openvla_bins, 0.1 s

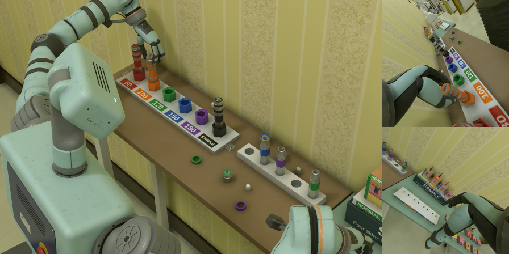R 252 234 1072, 5 74 67, 82 -41 39, 81, tips 13 -10 103, 18 89 104, 3 90 105. L -119 -204 1883, 4 74 67, -79 -38 48, 26, tips 12 -19 105, 20 -58 106, 5 -58 105. Base. Camera 1237, -5 -74 -67

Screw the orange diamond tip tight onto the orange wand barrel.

128 128 128 128 128 128 255 128 128 128 128 128 128 128 128 128 128 128 128 126 101 104 104 128 128 128 128 128 128 128 128 128 128 128 128
